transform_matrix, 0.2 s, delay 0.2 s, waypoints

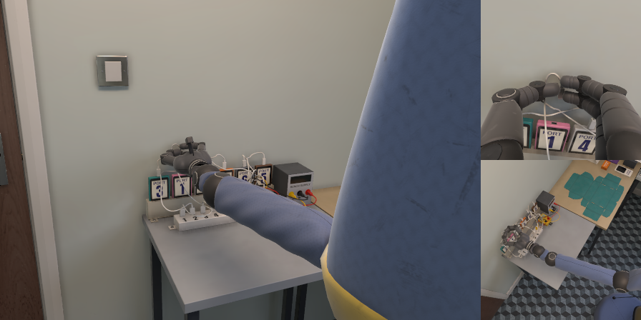R 1069 -394 214, 94 -35 0, -35 -93 12, 1, tips 0 -13 158, 15 8 159, -15 14 162. Base. Camera 48 349 602, 67 -67 -31, -70 -72 4
matrix: 0.040 -0.346 0.937 1.069 0.111 -0.931 -0.349 -0.394 0.993 0.118 0.001 0.214; gripper: 0.001; thumb: 0.000 -0.013 0.158; index: 0.015 0.008 0.159; middle: -0.015 0.014 0.162
base: 0.000 0.000 0.000

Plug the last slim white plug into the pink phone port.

matrix: 0.040 -0.346 0.937 1.071 0.110 -0.931 -0.349 -0.395 0.993 0.117 0.001 0.214; gripper: 0.000; thumb: 0.000 -0.004 0.153; index: 0.015 0.003 0.156; middle: -0.015 0.002 0.156
